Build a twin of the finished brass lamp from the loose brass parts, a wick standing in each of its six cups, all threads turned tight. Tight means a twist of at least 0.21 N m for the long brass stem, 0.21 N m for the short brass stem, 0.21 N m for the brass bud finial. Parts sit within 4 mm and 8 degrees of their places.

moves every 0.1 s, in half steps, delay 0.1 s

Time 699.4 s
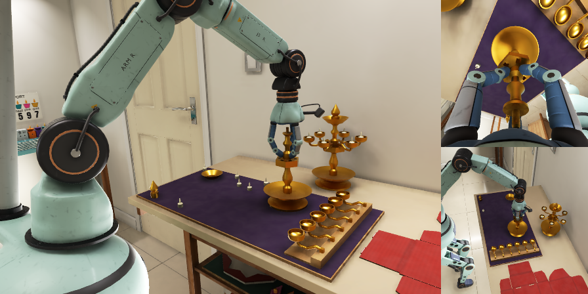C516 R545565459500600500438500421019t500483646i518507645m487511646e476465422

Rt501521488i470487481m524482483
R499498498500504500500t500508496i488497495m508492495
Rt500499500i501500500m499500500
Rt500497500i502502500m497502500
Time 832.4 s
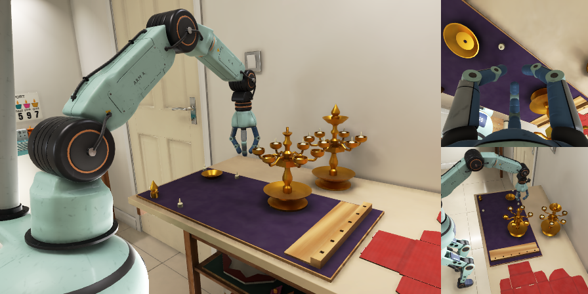C516 R515580514500600499579499439031t500476646i521511646m479512646e469484451

R473558523
R490544507
R498524501
hold
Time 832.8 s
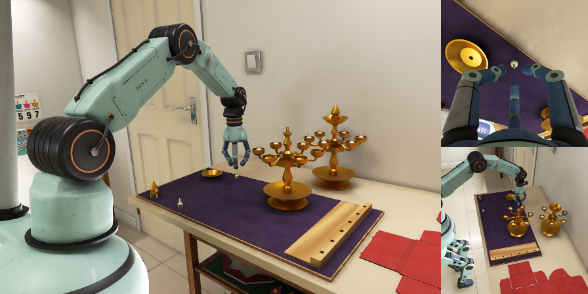C516 R510592519500600499579499439031t500476646i521511646m479512646e469488455

hold
hold
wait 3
R500514500t500504500i496498500m504498500
R500526500500498500500
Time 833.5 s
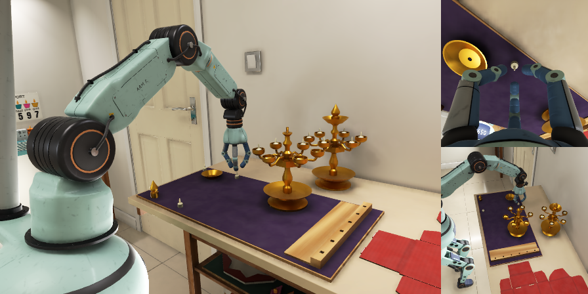C516 R510592519500600500579500439031t500477646i520511646m480512646e469489455

R500530500t500504500
R500522500t500504500i496498500m504498500
R500512500t500504500i496498500m504498500
Rt500504500i496498500m504498500
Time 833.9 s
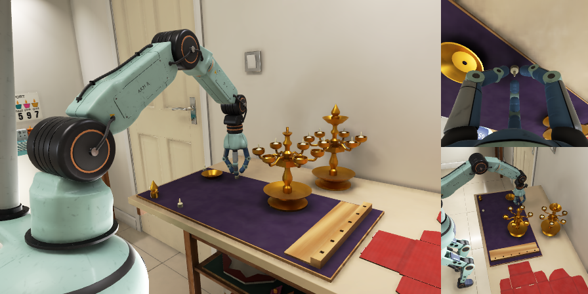C516 R510598519500600500580500440020t500482646i516509646m484510646e470491456

Rt500504500i496498500m504497500
Rt500504500i496498500m504497500
Rt500504500i496498500m504497500
Rt500504500i496498500m504498500
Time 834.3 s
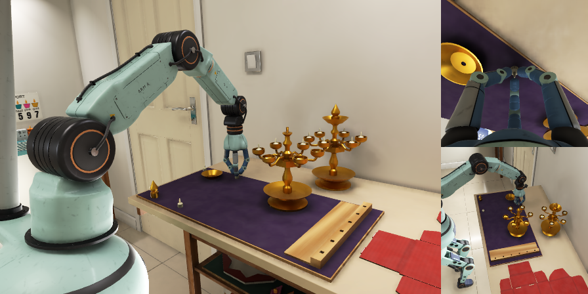C516 R510598519500600500580500440010t500487646i511507646m489506647e470491456

Rt500504500i496498500m504498500
Rt500504500i496497500m504498500
Rt500504500i496497500m504497500
Rt500501499i498498498m503498498
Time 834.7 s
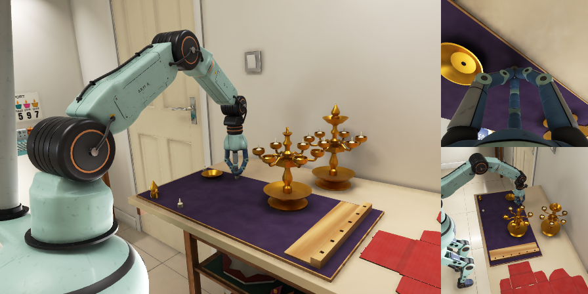C516 R510598519500600500580500440002t500491647i508505647m492505647e470491456

Rt500505497i493496495m507496495
Rt500508495i489494492m511494492
Rt500509495i488494493m512493493
Rm511494493
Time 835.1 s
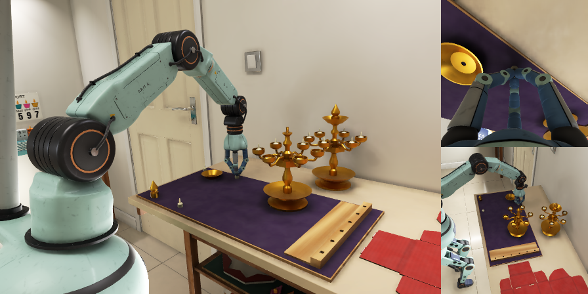C516 R510598519500600500580500440000t500492646i507504646m494504646e470491456

R500496500
R502474499
R506450493
R521430475
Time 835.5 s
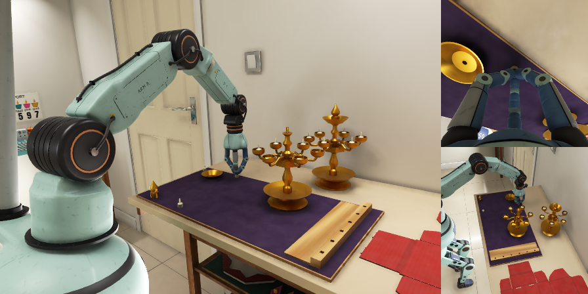C516 R511594518500600500580500440000t500492646i507504646m494504646e469488455

R535422457
R545416446
R549416440
R549418440
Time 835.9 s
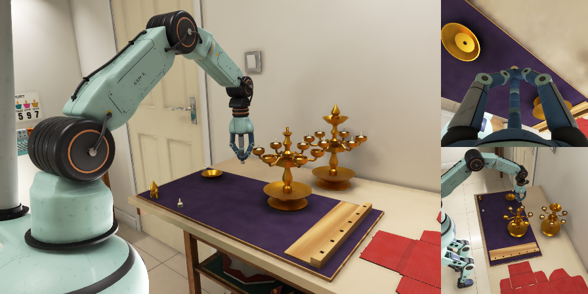C516 R518577508501600500580500440000t500492646i506504646m494504646e470477445

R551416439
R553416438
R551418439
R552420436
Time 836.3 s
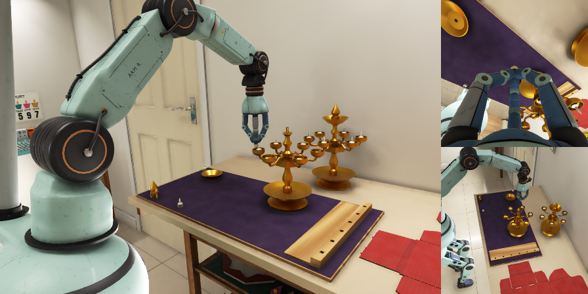C516 R530558495500600500580500440000t500492646i506504646m494504646e471470435

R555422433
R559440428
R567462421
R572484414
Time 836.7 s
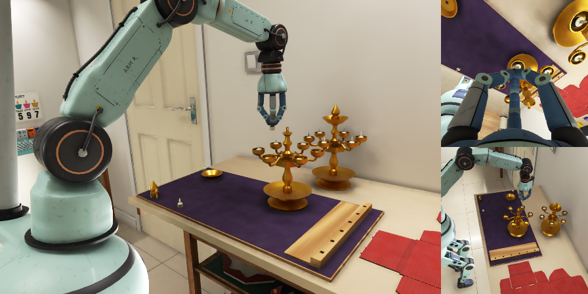C516 R542543479500600500580500440000t500494645i504503645m496503645e474467427

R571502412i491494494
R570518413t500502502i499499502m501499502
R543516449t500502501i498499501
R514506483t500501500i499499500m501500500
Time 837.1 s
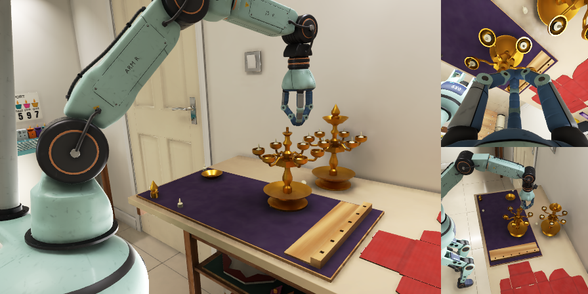C516 R557544460500600500580500440000t500492647i507504647m493504647e481470422

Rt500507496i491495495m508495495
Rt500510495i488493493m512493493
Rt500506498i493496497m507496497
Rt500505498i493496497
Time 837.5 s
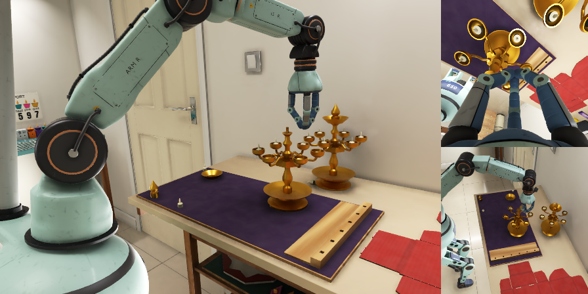C516 R557544460500600500580500440000t500493647i506504648m494503647e481469422

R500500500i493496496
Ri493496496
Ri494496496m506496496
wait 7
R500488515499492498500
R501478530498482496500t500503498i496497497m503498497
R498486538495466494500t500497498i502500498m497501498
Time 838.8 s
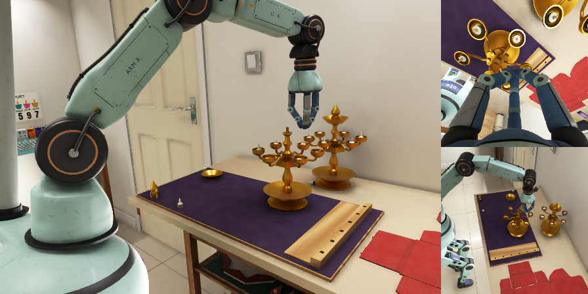C516 R557543462501600499582498443000t500493648i506504648m494503647e481470423

R495500542491450491500t500492499i508504499m492504499
R493506541489444490500t500492500i509504500m492504500
R492506539487446491500
R493506541487446491500i503502500
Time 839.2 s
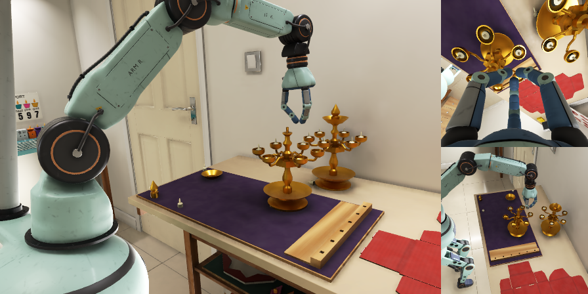C516 R557542471509599494597490477014t500485647i513507647m487507646e479471428

R493506541485446492500m499501500
R493506541483446492500
R493508541484446494500i499500500m501500500
R493508543482446495500
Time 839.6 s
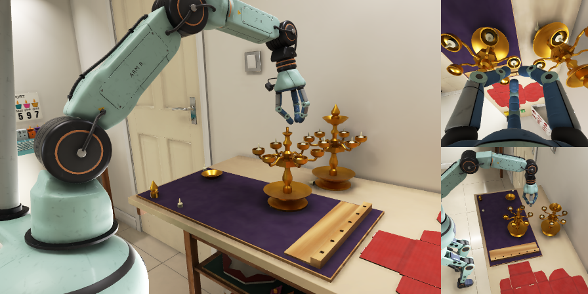C516 R555544479519597488597484519017t500484647i515508646m485508646e477473434

R494506540480446496500
R494508540479446497500
R494508540479448497500
R494512540477448498500
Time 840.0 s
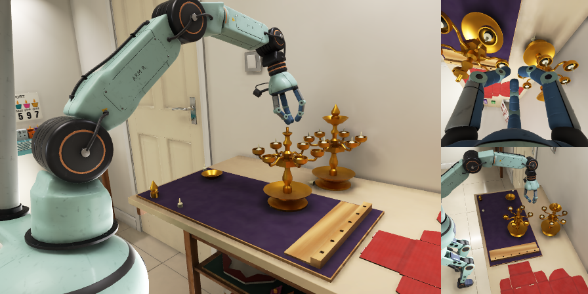C516 R554545488528594482580488559016t500484647i514508647m486508647e476478440

R494516536475450498500
R496522535473450499500
R498524534473450499500
R499528531471450500500
